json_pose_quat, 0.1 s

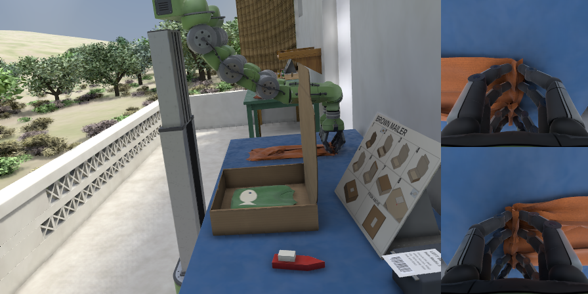R 597 -46 18, -3 0 -100, -100 0 3, 8, tips 18 -11 147, 18 13 147, -18 12 147, -18 -13 147. L 601 63 18, -3 0 -100, 100 0 -3, 9, tips 18 12 146, 18 -12 147, -18 -13 147, -18 14 147. Base. Camera 337 -1742 544, -14 95 -26, 99 12 -12
{"right": {"position": [0.597, -0.046, 0.018], "rotation": [0.012, 0.708, -0.706, -0.012], "gripper": 0.008, "thumb": [0.018, -0.011, 0.147], "index": [0.018, 0.013, 0.147], "middle": [-0.018, 0.012, 0.147], "ring": [-0.018, -0.013, 0.147]}, "left": {"position": [0.601, 0.063, 0.018], "rotation": [0.009, -0.706, -0.708, 0.009], "gripper": 0.009, "thumb": [0.018, 0.012, 0.146], "index": [0.018, -0.012, 0.147], "middle": [-0.018, -0.013, 0.147], "ring": [-0.018, 0.014, 0.147]}, "base": [0.000, 0.000, 0.000]}

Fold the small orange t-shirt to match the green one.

{"right": {"position": [0.594, -0.047, 0.017], "rotation": [0.014, 0.708, -0.706, -0.013], "gripper": 0.000, "thumb": [0.018, -0.005, 0.147], "index": [0.018, 0.007, 0.147], "middle": [-0.018, 0.007, 0.147], "ring": [-0.018, -0.007, 0.147]}, "left": {"position": [0.597, 0.063, 0.016], "rotation": [0.011, -0.706, -0.708, 0.010], "gripper": 0.000, "thumb": [0.018, 0.009, 0.146], "index": [0.018, -0.007, 0.147], "middle": [-0.018, -0.008, 0.147], "ring": [-0.018, 0.008, 0.147]}}
